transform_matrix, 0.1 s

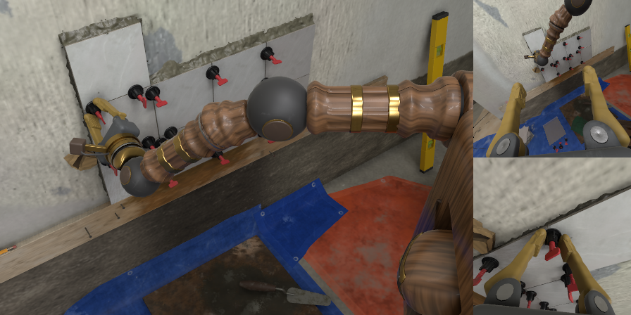R 738 -343 724, 70 -71 0, -47 -46 75, 23. L 378 101 795, 40 -92 -7, -92 -39 -7, 100. Camera 303 345 1373, 15 -68 -72, -98 -20 0
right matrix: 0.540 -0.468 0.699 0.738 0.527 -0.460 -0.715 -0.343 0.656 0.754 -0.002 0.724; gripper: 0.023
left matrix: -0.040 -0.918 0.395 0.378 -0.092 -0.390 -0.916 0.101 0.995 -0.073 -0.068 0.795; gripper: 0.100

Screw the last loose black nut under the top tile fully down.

right matrix: 0.533 -0.476 0.699 0.735 0.519 -0.468 -0.715 -0.341 0.668 0.744 -0.002 0.724; gripper: 0.010
left matrix: -0.041 -0.917 0.396 0.378 -0.091 -0.391 -0.916 0.101 0.995 -0.074 -0.068 0.795
